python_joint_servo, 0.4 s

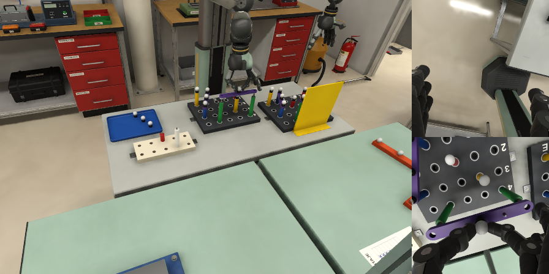R joints 100 53 -114 99 -68 5 67, 542 -309 1027, 5 8 -100, 36 93 9, 11, tips 0 -14 143, 23 77 145, 0 15 145, -23 78 145. L joints 118 61 -130 126 -70 2 -120, 414 318 1052, 0 0 -100, 0 -100 0, 126, tips 0 76 145, 23 -74 147, 0 -74 147, -23 -74 147. Torso joints 873. Base. Camera 1234 -916 1540, -63 42 -65, 52 85 4
right.servo_j([1.749, 0.919, -1.990, 1.722, -1.188, 0.082, 1.169])
right.gripper.move(0.011)
right.move_thumb(0.000, -0.014, 0.143)
right.move_index(0.023, 0.077, 0.145)
right.move_middle(0.000, 0.015, 0.145)
right.move_ring(-0.023, 0.078, 0.145)
left.servo_j([2.056, 1.068, -2.266, 2.191, -1.225, 0.036, -2.093])
left.gripper.move(0.126)
left.move_thumb(0.000, 0.076, 0.145)
left.move_index(0.023, -0.074, 0.147)
left.move_middle(0.000, -0.074, 0.147)
left.move_ring(-0.023, -0.074, 0.147)
torso.move(0.873)
base.move(0.000, 0.000, 0.000)

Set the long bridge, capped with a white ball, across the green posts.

right.servo_j([1.728, 0.928, -1.990, 1.727, -1.159, 0.062, 1.165])
right.gripper.move(0.000)
right.move_thumb(0.000, 0.016, 0.125)
right.move_index(0.023, 0.078, 0.145)
right.move_middle(0.000, -0.031, 0.113)
